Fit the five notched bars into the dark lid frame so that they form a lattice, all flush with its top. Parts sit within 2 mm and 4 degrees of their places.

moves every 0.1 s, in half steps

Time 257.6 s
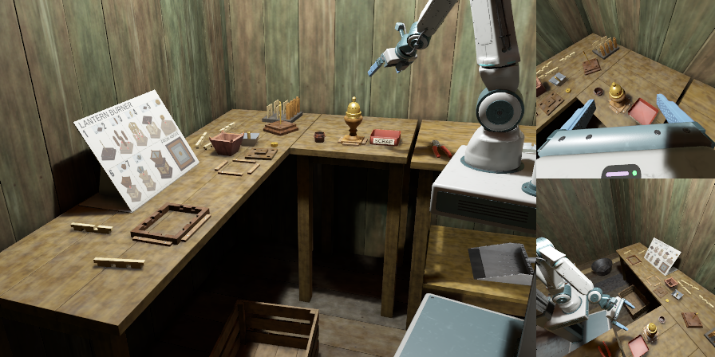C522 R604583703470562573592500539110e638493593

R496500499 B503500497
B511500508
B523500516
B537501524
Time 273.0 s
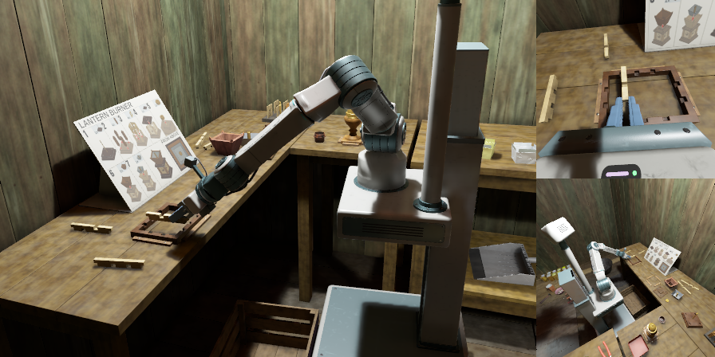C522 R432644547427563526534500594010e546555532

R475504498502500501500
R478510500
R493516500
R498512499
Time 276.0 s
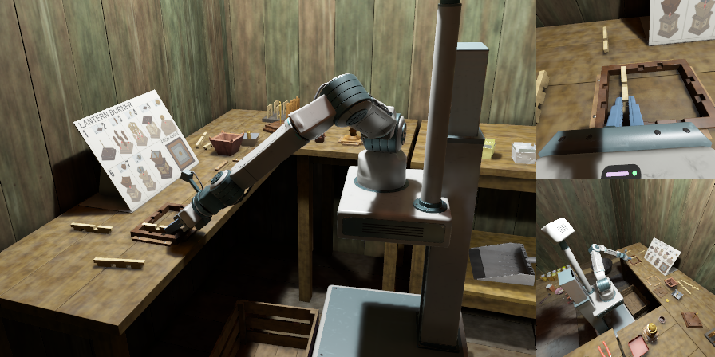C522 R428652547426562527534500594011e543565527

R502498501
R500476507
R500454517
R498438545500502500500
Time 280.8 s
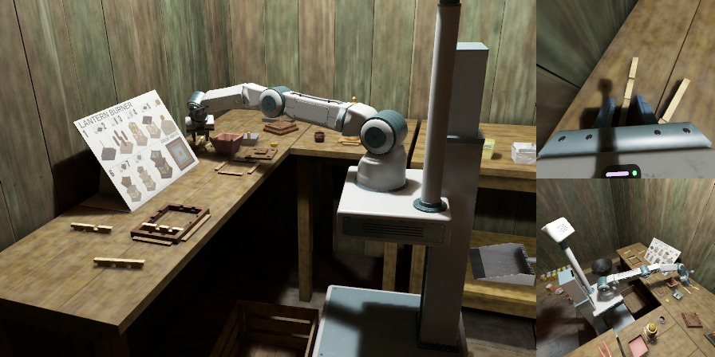C522 R426651741488579560598500519040e505596657

hold
hold
hold
hold
R498498499500500500476
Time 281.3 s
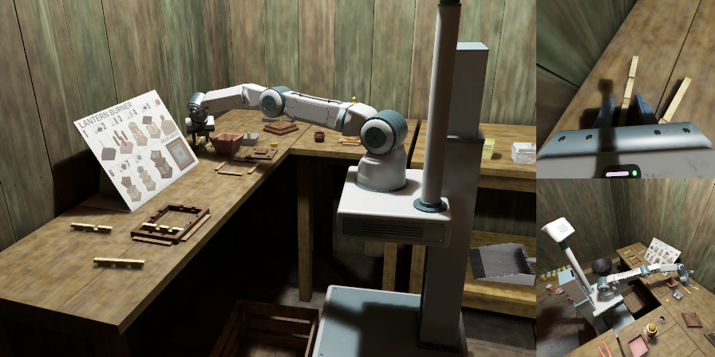C522 R426652741488579560598500519040e505596657

hold
R500500500
hold
hold
hold
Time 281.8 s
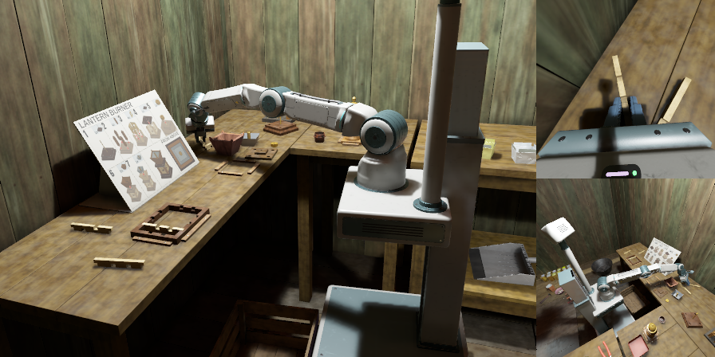C522 R426652741488579560598500519016e505596657

R498502499
R497504498
hold
R500502500
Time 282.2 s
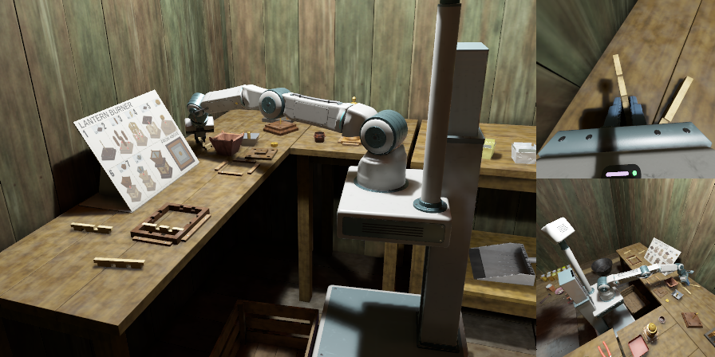C522 R425652741488579560598500519016e505597657

hold
hold
R500500500500500500484
hold
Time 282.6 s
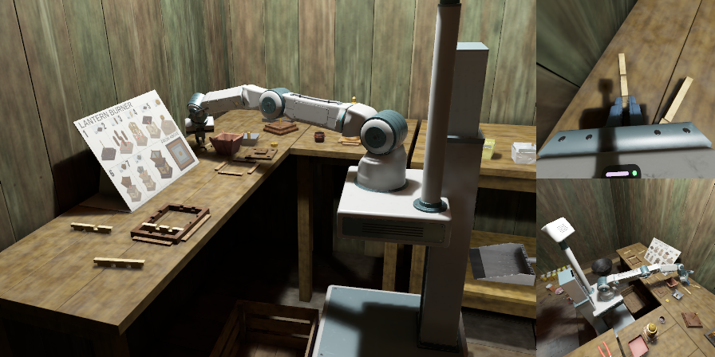C522 R425652741488579560598500519010e505597657

hold
hold
R500500500
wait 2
R501474498
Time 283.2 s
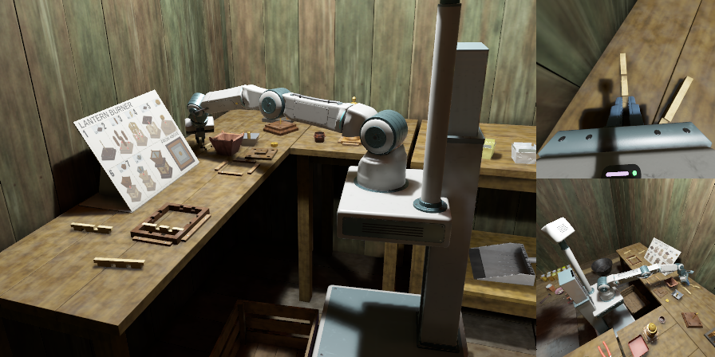C522 R426652741488579560598500519010e505597657

R503446495
R510416482
R518408464
R526404438
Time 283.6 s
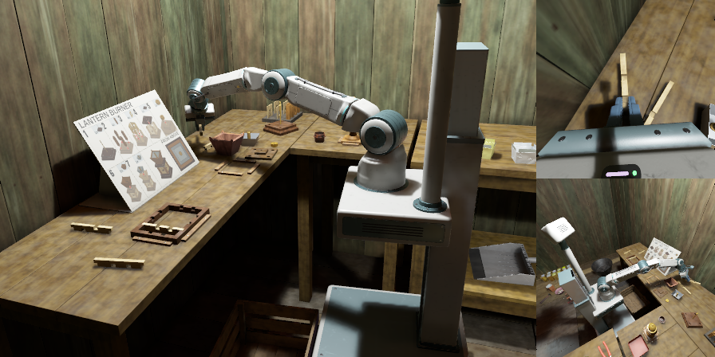C522 R428636736488579560598501519010e508581655

R533414413
R532430396
R530446385
R526460377499500497500
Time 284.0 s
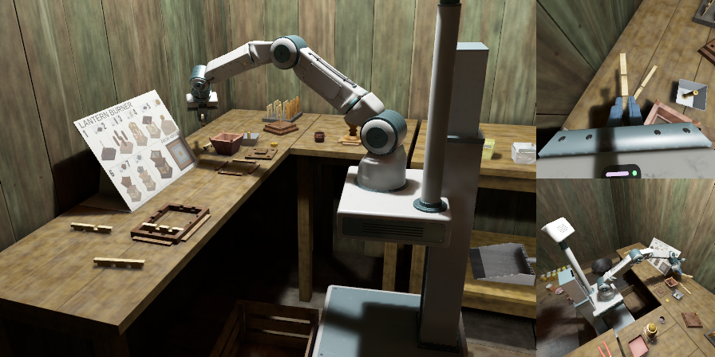C522 R434622714488579560598501519010e515553643

R524468373
R519476370
R516482370
R513486368499502497500
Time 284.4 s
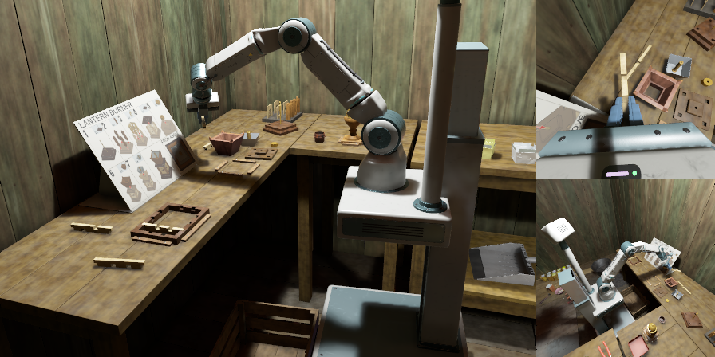C522 R438617688488579560598500519010e521539628

R510490369499504497500
R508494368498508499500
R507496369500510500500
R505498368500512500500
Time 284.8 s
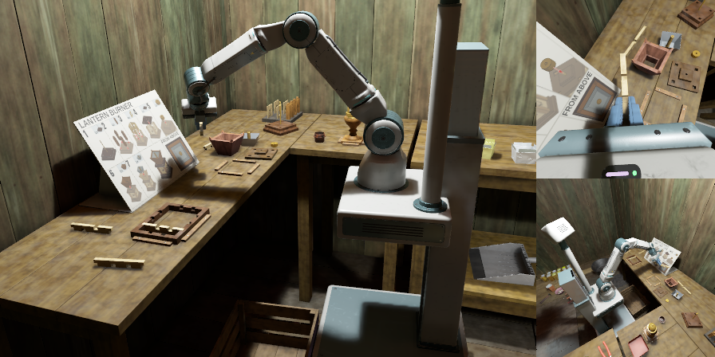C522 R439616661491579561599501514010e524534616

R503502369499512497500
R501506370499514497500
R500508369498516499500
R500510369498516499500
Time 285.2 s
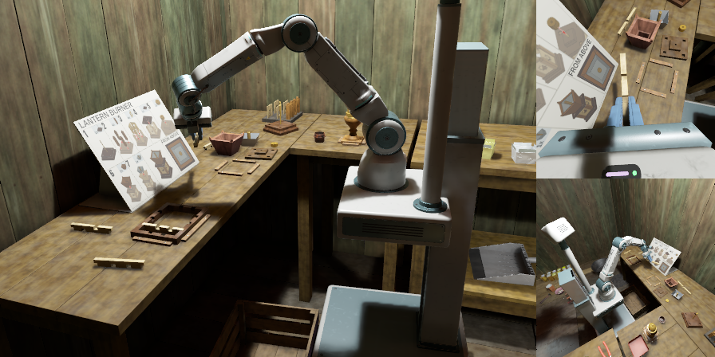C522 R439617633498579561600500503010e521535605

R497512370498516499500
R497516370501516498500
R494518370500518500500
R494522370500518500500
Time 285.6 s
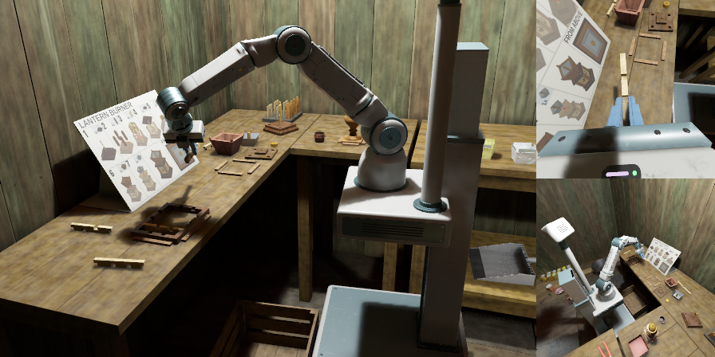C522 R438620606506580560600500491010e515541593

R492526373498518499500
R492530373498518499500
R491534375500518500500
R489540378500516500500
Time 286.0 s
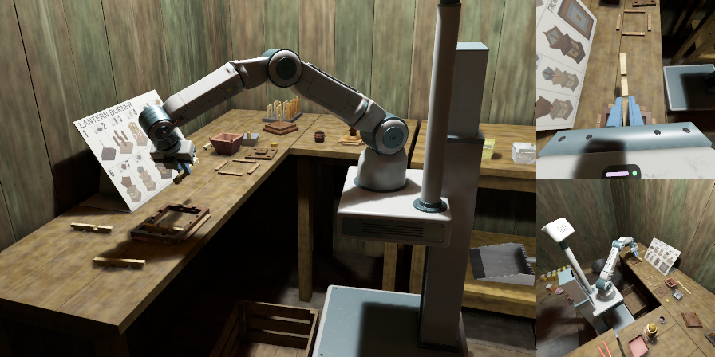C522 R436626580514580559598499478010e507554580

R488546383500516500500
R488552397498514499500
R489556413498512499500
R491556436500510500500
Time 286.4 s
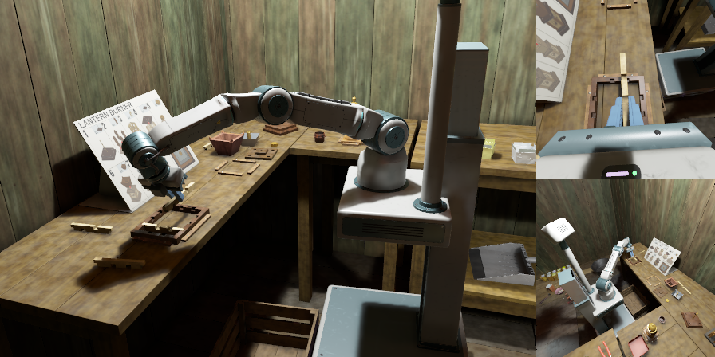C522 R434637560520580557595499469010e500576567

R494554455
R495546475
R498536489
R499520497499502502500
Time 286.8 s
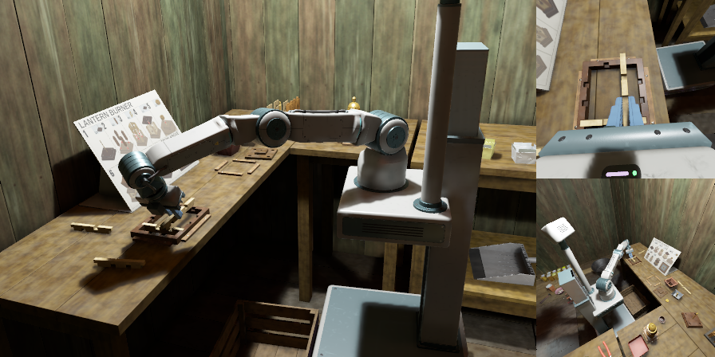C522 R433646555520580557595499467010e498589562

hold
R499500502
hold
hold
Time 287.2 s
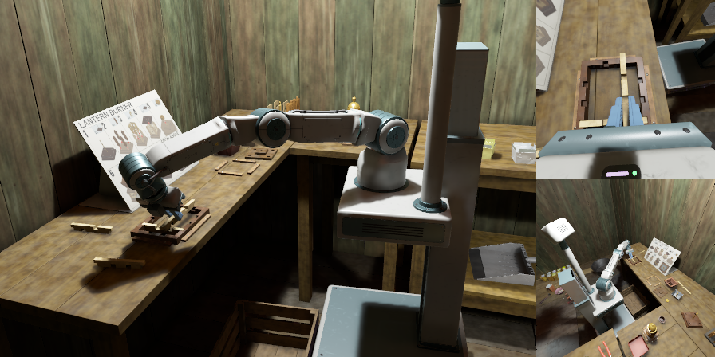C522 R433647555520580556594499467010e498589563

R498504503
R497508505
R497508505
R499502502
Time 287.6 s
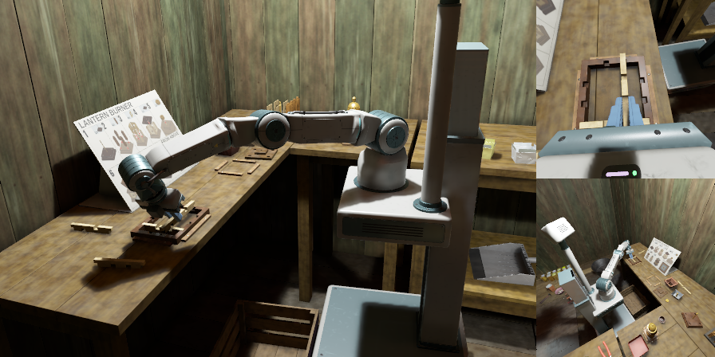C522 R432648556520580556594499467010e498591563

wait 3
R501500498
R503502499
R503506499
R500510500
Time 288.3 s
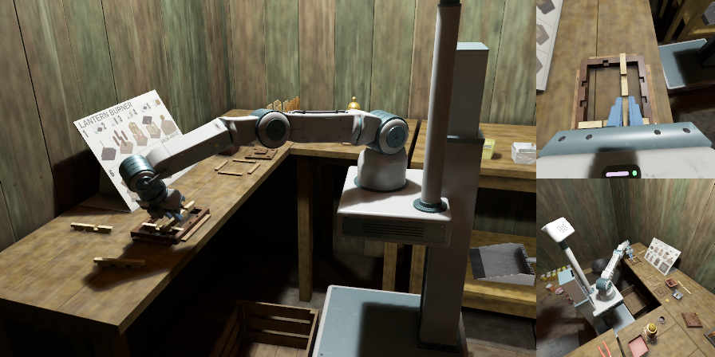C522 R433648555520580556594500467010e498590563

R500514500
R500514500
R502520501
R500526500
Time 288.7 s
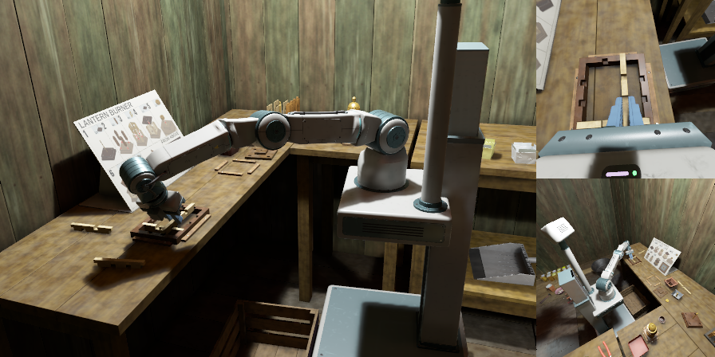C522 R432650555520581556594500466010e498591563

R502532501
R501534503
R502530501
R502530501
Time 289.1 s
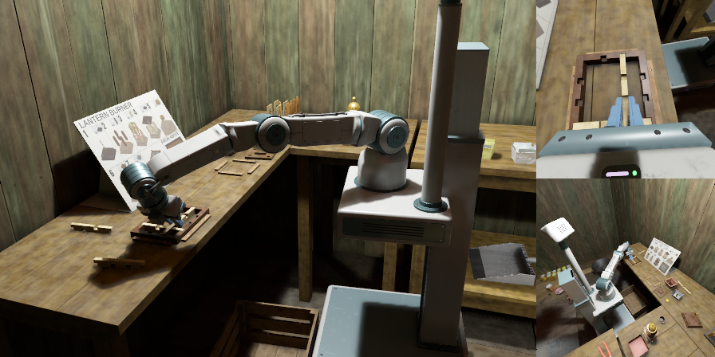C522 R432653555520580557594501466010e497594562

R500528500
R500526500
R500516500
R500506500
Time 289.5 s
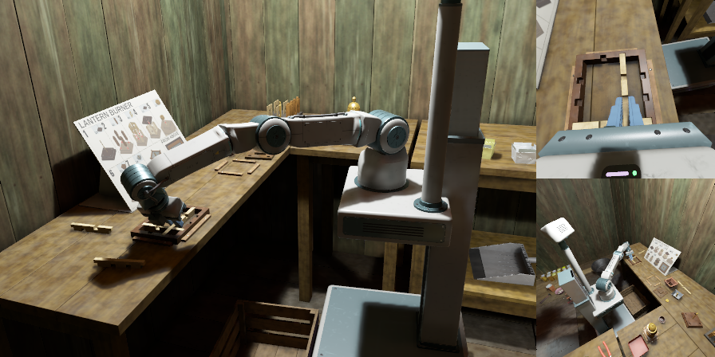C522 R433653555520580557594501466010e497594562

R499504502
hold
hold
R500502500497500501523
